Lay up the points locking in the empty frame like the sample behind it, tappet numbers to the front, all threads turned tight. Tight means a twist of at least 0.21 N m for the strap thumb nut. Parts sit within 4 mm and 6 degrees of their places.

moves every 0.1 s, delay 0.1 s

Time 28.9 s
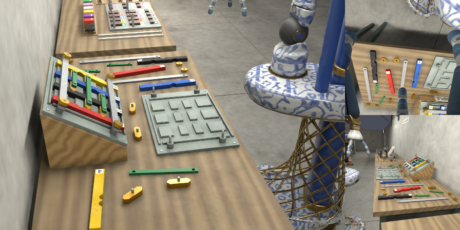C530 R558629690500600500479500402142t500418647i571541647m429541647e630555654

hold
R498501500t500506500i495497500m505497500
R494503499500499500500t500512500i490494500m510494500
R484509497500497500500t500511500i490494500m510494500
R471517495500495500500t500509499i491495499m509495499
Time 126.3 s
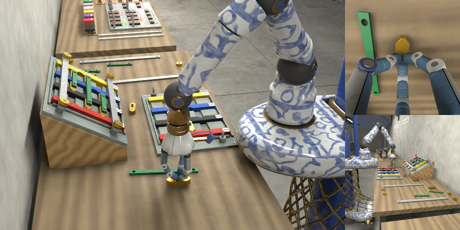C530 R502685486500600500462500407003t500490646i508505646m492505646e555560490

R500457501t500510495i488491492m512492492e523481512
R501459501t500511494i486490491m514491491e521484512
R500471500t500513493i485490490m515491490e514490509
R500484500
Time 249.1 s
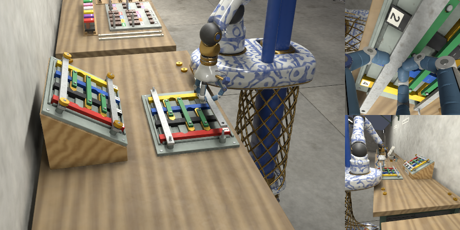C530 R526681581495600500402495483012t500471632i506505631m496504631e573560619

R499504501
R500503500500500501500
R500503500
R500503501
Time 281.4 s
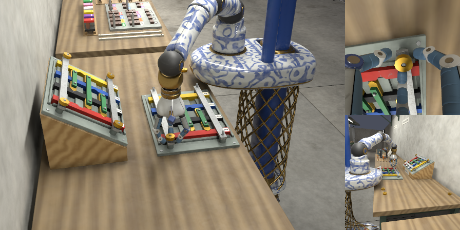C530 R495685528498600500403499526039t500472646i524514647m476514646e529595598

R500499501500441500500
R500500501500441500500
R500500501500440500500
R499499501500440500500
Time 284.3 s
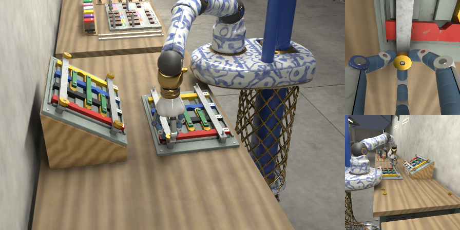C530 R495685529499600500592502461023t500480647i517509646m483509646e517597604

R501499500500560500500t500517492
R501500500499559500500i480491489
R501499500499559500500
R501499500500560500500
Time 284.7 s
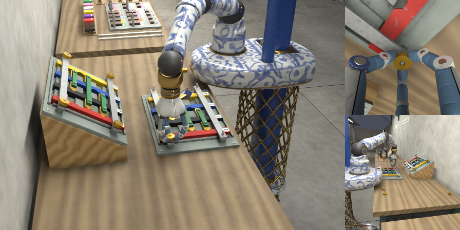C530 R495685529498600500527501404022t500480647i517509646m483509646e520596602

R501499500500560500500
R501499500500560500500
R501499500499560500500
R501499500499560500500
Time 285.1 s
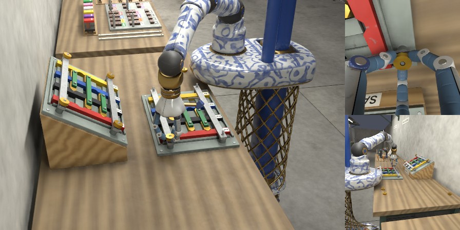C530 R495685529498600501441500419022t500481646i517509646m483510646e524595600

R501499500500560500500
R501499500500559500500
R500499501499559500500i479491489m519488489
R500499501499560500500
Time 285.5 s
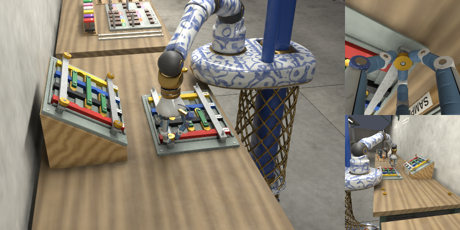C530 R495685529498600500400498506022t500482646i517510646m483510646e529595599

R500499501500560500500t500514493i481492489m518488489
R500499501500560500500t500506497i491496496m508494496
R501499501500558500500t500499500i500499500m500501500
R501499501500524500500i501500500m499501500
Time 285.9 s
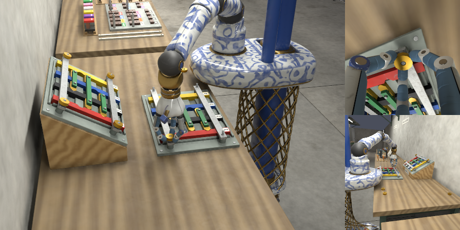C530 R495685529498600500442499582024t500481646i518511647m483510647e533595597

R501499501500477500500t500499500m498501500
R500499501500448500500t500498500i500501499m498501500
R500500501500440500500t500496500i502501499m496502500
R499500500500440500500t500494500i505502499m495502500
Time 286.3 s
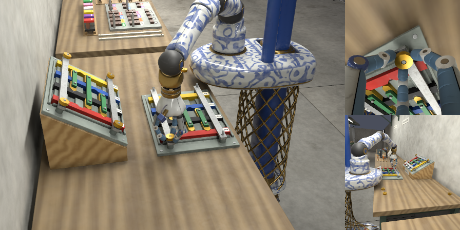C530 R495685529498600500424499565028t500479647i520512647m482512647e531595598

R500499500500441500500t500495500i505502500m495502500
R500499500500441500500
R500499500500440500500i501501500
R500500500500440500500
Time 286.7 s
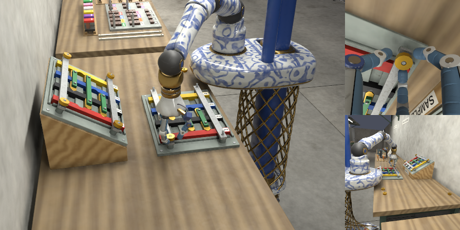C530 R495685529499600500404499471040t500473647i525514647m476514647e526594600

R499500500500440500500i499500500
R500500500501440500500
R500499500500441501500
R500500500500441500500
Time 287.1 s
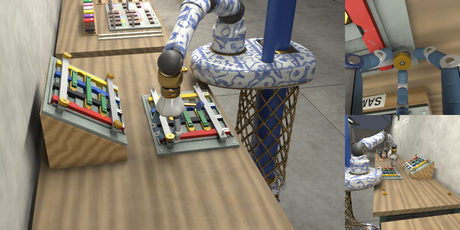C530 R496685529499600500453500411040t500473647i524514646m476514647e523595601

R500500501500440500500
R500500500500440500500
R500499500500441500500
R500500500501441500500
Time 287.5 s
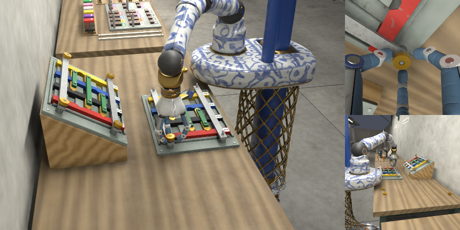C530 R496685529499600500550501413040t500473647i524514646m476514647e519596603

R500500500500440501500
R500500500500440500500
R500500500500441500500t500501500i499499500m501499500
R500501500500441500500t500505500i496497500m504497500
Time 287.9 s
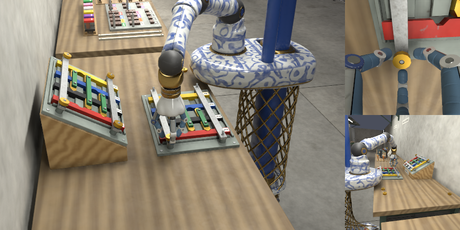C530 R496685529499600500597501474040t500473647i524514646m476514647e516597604

R500500500500441500500
R500500500500458500500t500505500i496498500m505497500
R500500500500482500500t500505500i496498500m505497500
Rt500501500i496498500m505497500
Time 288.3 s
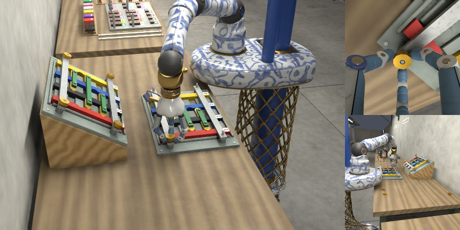C530 R496685529499600500585501552029t500478647i520512647m480511647e514599605

Rt500499500i498499500m505497500
Rt500502499m501499499
Rt500510497i491495496m508495496
R500500500500507500500t500515494i484491492m515492492
R500500500500530500500t500515494i482490491m516491491
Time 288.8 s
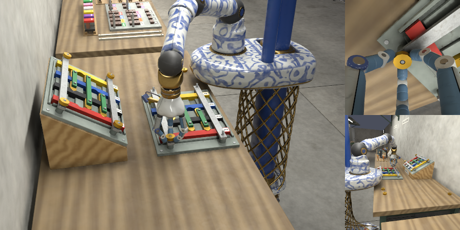C530 R496685529499600500585501553025t500479647i519511647m484509647e514599605

R500500501500550500500t500512494i485491492m513492492
R501500501500558500500t500513494i484491491m515491492
R501500501500560500500t500515493i482490490m517491490
R501499501500560500500t500517492i481489489m519490489
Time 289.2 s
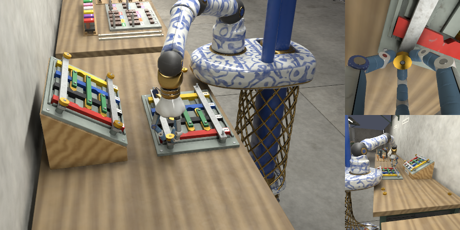C530 R495686529499600500598502482023t500479647i517510646m484508646e517597604

R501499501500560500500
R501499501500560500500i481489489
R501499501499560500500
R502499500499559500500
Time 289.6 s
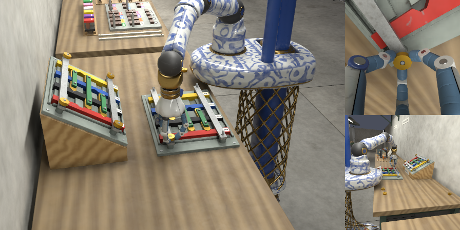C530 R495686529498600500547501412023t500480646i517510646m484509646e520596602

R502499500500559499500
R502499500500560499500
R502499500500560500500
R502499500500560500500
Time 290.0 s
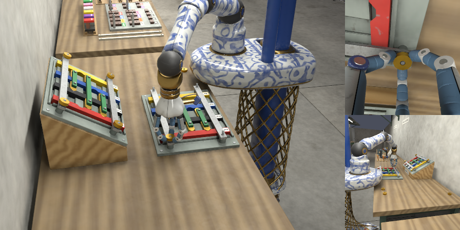C530 R495685529498600500461500408023t500480646i517510646m484509646e524595601

R502499500499560500500m520489488
R501499500499560500500
R501499500500559500500
R501499500500559500500
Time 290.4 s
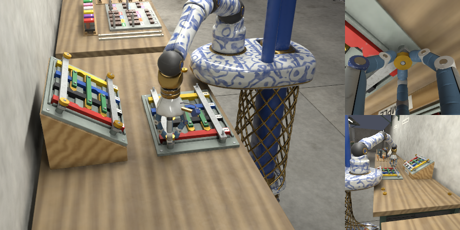C530 R495685529498600500404498473023t500480646i517510646m484509646e528595599

R501499500499560500500
R501499500499560500500
R501499500500560500500t500511495i487492493m513492493
R501499500500560500500t500502499i496498499m503498499
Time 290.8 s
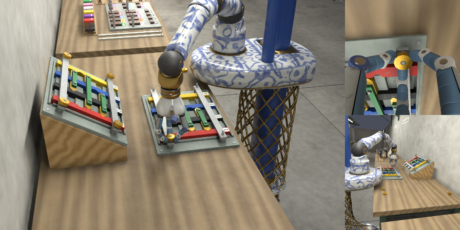C530 R495685529498600500419499558023t500481646i518510646m484510646e532595598

R500499500500545500500t500499500i500501500m499500500
R500499500500500500500t500498500i500501500m498500500
R500499500500460500500t500498500i501501500m498501500
R500499500500443500500t500498500m498501500
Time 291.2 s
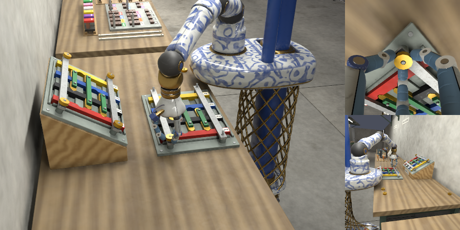C530 R495685529498600500440499580027t500478646i519512647m482510647e532595597

R500499500500440500500t500495500i505502499m494504500
R500499500500440500500t500495500i506502499m494504499
R500499501500440500500i504501500m496503500
R500500500500440500500i501500500m498501500
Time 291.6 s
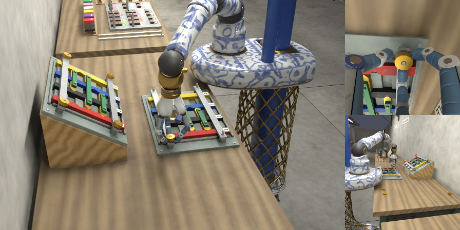C530 R495685529498600500401498515037t500474647i523514646m478513646e529595599

R499500500500440500500
R500500500500441500500
R500499500500441500500
R500499500500440500500
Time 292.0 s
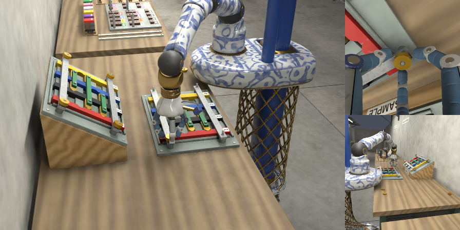C530 R495685529498600500435499424040t500472647i524514646m476514646e524595601

R500500500501440500500
R500500501501441500500
R500500500500441500500
R500500500500440500500
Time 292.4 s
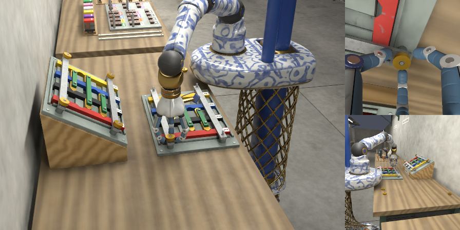C530 R496685529499600500518501402040t500472647i524514646m476514646e520596602

R500500500500440500500
R500500500500441500500
R500500500500441501500t500504500i497499500m503498500
R500500500500440501500t500505500i496498500m504498500
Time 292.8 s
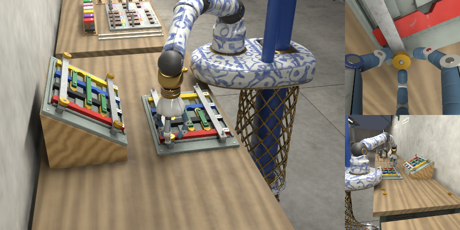C530 R496685529499600500588501453039t500473647i524514646m476514646e517597604

R500501500501448500500t500505500m504498500
R500501501500470500500t500505500i496498500m504498500
R500500500t500505500i496498500m504497500
R500499500500499500500t500501500i496498500m504497500
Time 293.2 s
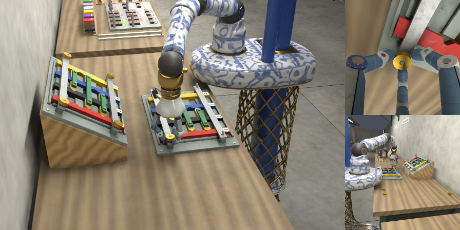C530 R496686529498600500599502511029t500478647i520512646m481511647e515598604

Rt500499499i496498500m504497500
Rt500505498i496497498m504498498
R500499500500508500500t500513495i489493494m511494494
R500499500500530500500t500518492i482489489m518490489
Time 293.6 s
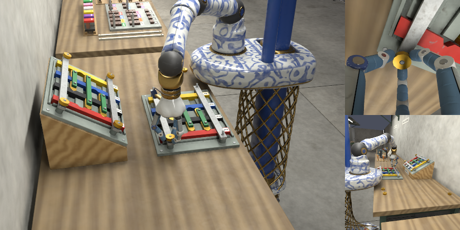C530 R496686529498600500599502510025t500479647i518510647m483510647e515598604

R501499500499550500500t500518492i481489489m518488489
R501498500499558500500t500517492
R501498501500560500500
R501498501500560500500
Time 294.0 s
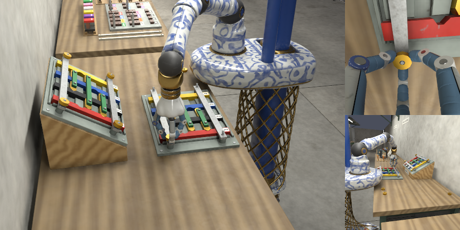C530 R495686529498600500581502441022t500480646i517510646m484510646e519596603

R501498501499560499500
R501498501499560499500
R501498501500560500500
R502498500500559500500
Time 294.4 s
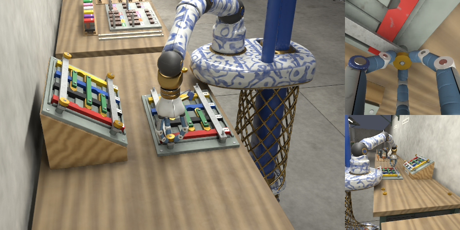C530 R495686529498600500504500400022t500481646i516510646m484510646e522595601

R502498500500559499500
R502498500499560499500i484488490m518487489
R502498500499560500500
R502498500500560500500
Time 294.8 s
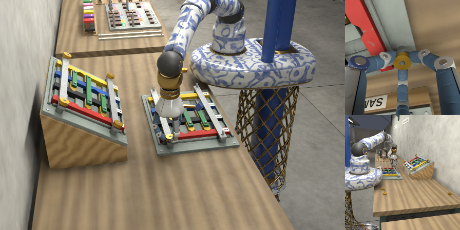C530 R495686529498600500425499434022t500481646i516511646m484510646e526595600

R502498500500560500500
R502498500500560500500
R502498500499559500500
R501498500499559500500i483486489
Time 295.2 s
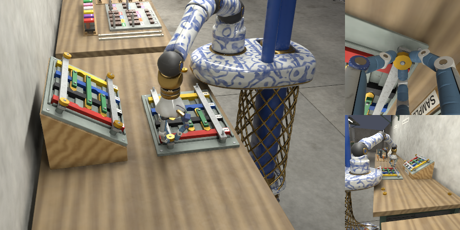C530 R495685529498600501400498507022t500481646i516511646m484510646e529595599

R501498500500560500500t500510495i489491493m512490493
R501498500500560500500t500503499i497498499m503498499
R501498500500545500500t500499500i500501500m499500500
R501498500500500500500t500499500i500501500m498500500
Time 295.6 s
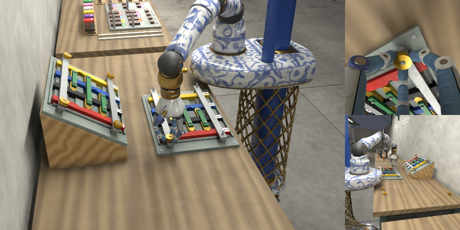C530 R495685529498600500450499586024t500480647i518511647m484511647e533596597

R501498500500460500500t500498499i500501499m498500499
R500499500500443500500t500498500i501500499m498501500
R500500500500440500500t500494500i505501499m495503500
R500500500500440500500i506501500m495502501
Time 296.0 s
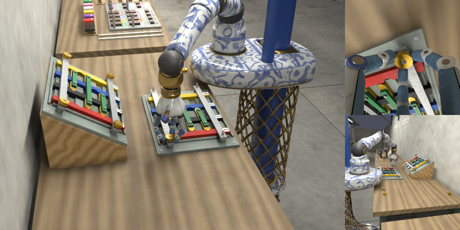C530 R495685529498600500412498547029t500478646i519513646m481512646e530595598

R500499501500440500500t500496500i504501500
R500499500500440500500t500498500m498501500
R500499500500441500500
R500500500500441500500
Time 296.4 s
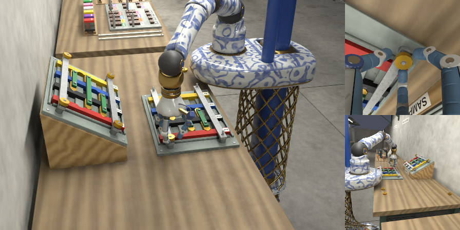C530 R495685529498600500408498460039t500473646i524514646m477514647e526594600

R499500501500440500500m499500500
R500500500501440500500
R500500500501441500500
R500500500500441500500
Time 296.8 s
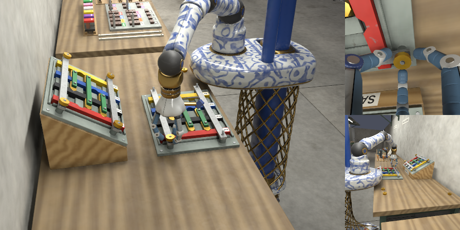C530 R495685529498600500463500407039t500472646i524514646m476514647e523595601

R500500500500440500500
R500500500500440500500
R500500500500441500500
R500500500500441501500
